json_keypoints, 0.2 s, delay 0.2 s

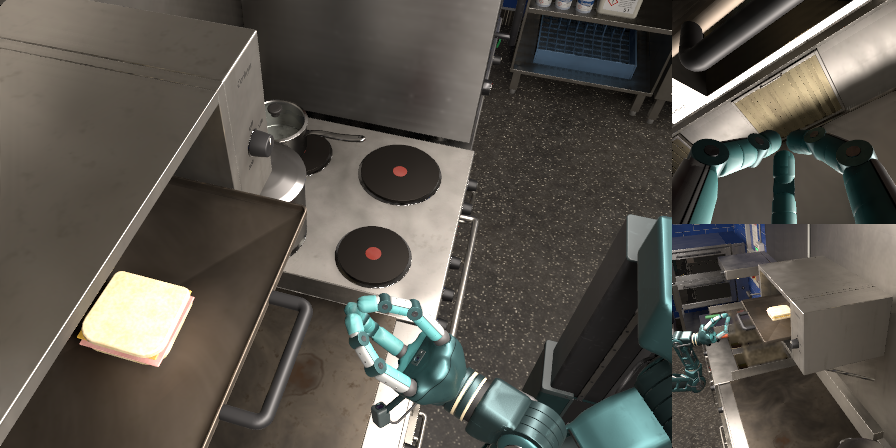R 179 -426 1559, -5 -79 62, 48 52 71, 7, tips 0 -12 152, 10 6 152, -10 6 152. Camera 554 -345 2187, -61 -18 -77, -29 96 0
{"arm": {"points": [185.4, -331.2, 1485.0, 172.6, -432.7, 1549.3, 185.7, -418.4, 1568.6], "thumb": [0.0, -12.0, 152.2], "index": [10.3, 6.0, 152.1], "middle": [-10.4, 6.0, 152.1]}}

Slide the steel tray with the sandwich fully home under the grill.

{"arm": {"points": [218.1, -344.6, 1460.2, 214.3, -436.0, 1539.1, 219.8, -416.0, 1557.6], "thumb": [0.0, -12.3, 152.3], "index": [10.4, 6.5, 152.3], "middle": [-10.5, 6.5, 152.3]}}
